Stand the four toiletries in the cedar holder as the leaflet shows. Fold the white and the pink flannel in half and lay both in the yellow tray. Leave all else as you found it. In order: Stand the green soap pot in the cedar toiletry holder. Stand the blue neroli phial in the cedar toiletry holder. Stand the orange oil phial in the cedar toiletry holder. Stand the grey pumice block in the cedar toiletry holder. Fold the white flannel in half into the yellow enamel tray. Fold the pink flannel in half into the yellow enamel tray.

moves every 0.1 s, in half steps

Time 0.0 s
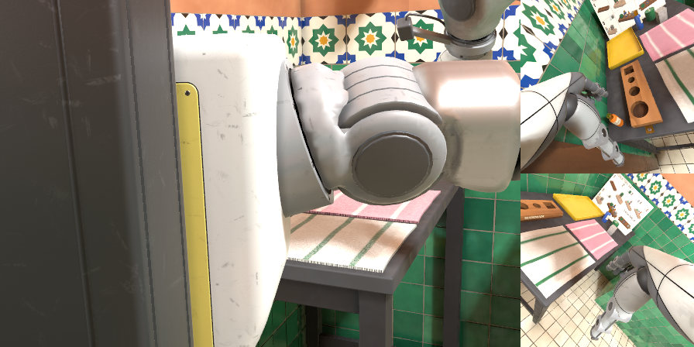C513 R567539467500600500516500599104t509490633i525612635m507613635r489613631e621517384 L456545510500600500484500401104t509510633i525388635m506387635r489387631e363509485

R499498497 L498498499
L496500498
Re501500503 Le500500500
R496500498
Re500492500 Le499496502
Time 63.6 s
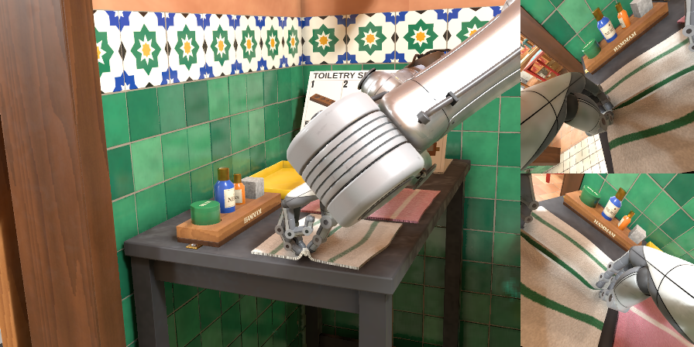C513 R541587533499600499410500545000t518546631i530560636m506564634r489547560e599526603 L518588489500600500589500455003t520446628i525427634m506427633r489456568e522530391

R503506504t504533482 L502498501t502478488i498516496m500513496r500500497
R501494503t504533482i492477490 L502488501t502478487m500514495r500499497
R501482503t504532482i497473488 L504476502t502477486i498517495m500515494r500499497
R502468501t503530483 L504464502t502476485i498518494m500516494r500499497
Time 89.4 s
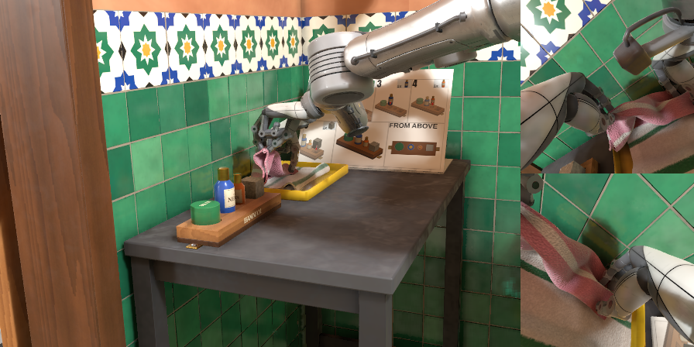C513 R511584639498600501410498544027t514526634i526569636m507570635r489543571e617508621 L503564602462591518582542461001t519450631i524432635m505434635r489454560e532513494

Rt501506500i500493500m500495500 Lt504470482
Rt501506500i500493500m500495500 Lt504470482
Rt501507500i500492500m500494500 Lt504470482
Rt501508499i500492499m500494499 Lt504470482
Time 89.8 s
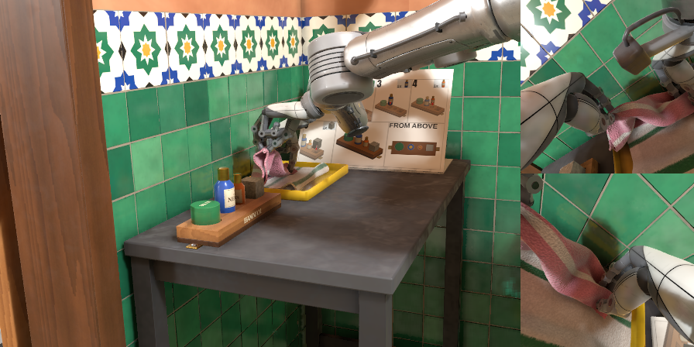C513 R511584639498600501410498544020t515528635i526563637m507565636r489543571e617508621 L503564602462591518582542461001t519450631i524432635m505434635r489454560e532513494

Rt501503499i499490498m500493499 Lt504470482
Ri499490498m500493499 Lt504470482
Ri499497499m500493499 Lt504470482
Rm500493499 Lt504470482
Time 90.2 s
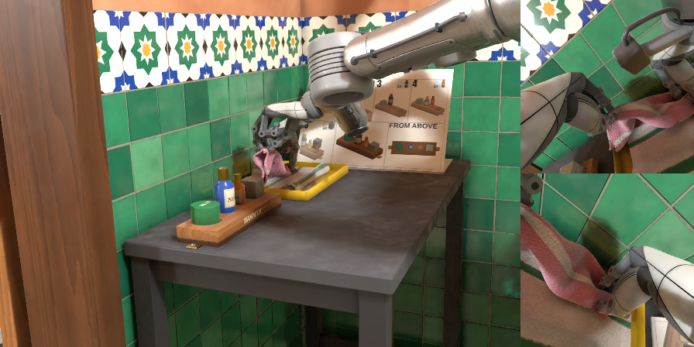C513 R511584639498600501410498544015t514526635i526556636m507560636r489543571e617508621 L503564602462591518582542461001t519450631i524432635m505434635r489454560e532513494

Ri499500499m499492499 Lt504470482
Rt501508499i500499499m499494498 Lt504470482
R504500497t503525494i498489496m498490494r500500498 Lt504470482
Rt505540486i495482492m498483489r500500497 Lt504470482
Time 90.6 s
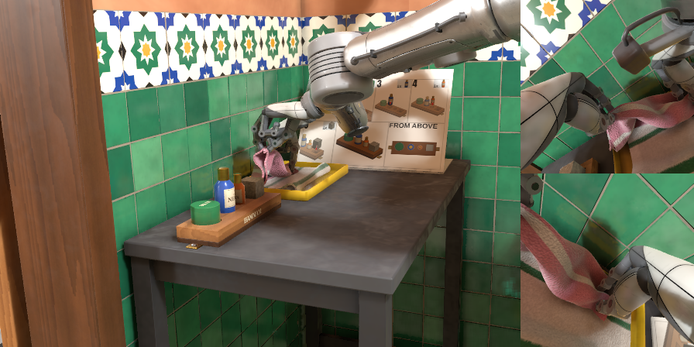C513 R511584639498600501410498544013t514525635i525554635m507556636r489543571e617508621 L503564602462591518582542461001t519450631i524432635m505434635r489454560e532513494

Rt506548479i493479489m498480487r500500497 Lt504470482
Rt506547479m498480488r500500497 Lt504470482
Rt506547479r500500497 Lt504470482
R502494496t506546479m497479487r500500497 Lt504470482
